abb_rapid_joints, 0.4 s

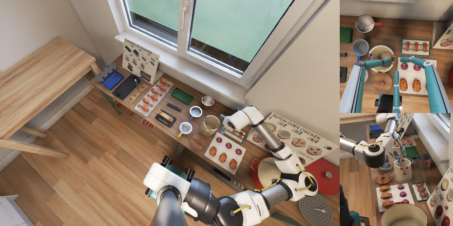R joints 75 49 -69 116 -114 93 4, 516 -146 243, 34 0 -94, -50 -85 -18, 33, tips 0 -22 200, 19 8 200, -23 14 199. Torso joints 419. Camera 39 21 1143, 37 21 -90, 48 -88 -1
MoveAbsJ [74.9,49.1,-69.1,116.2,-113.5,93.4,4.1], vmax, fine, tool0;
g_MoveTo 33.4;
Set_thumb [0.0,-21.7,199.7];
Set_index [18.9,7.9,199.8];
Set_middle [-23.2,14.0,199.0];
Set_torso [419.1];

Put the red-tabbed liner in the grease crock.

MoveAbsJ [75.0,49.1,-69.1,116.1,-113.5,93.4,4.1], vmax, fine, tool0;
g_MoveTo 40.7;
Set_thumb [0.0,-47.6,202.7];
Set_index [14.9,8.9,199.8];
Set_middle [-15.2,9.0,200.0];
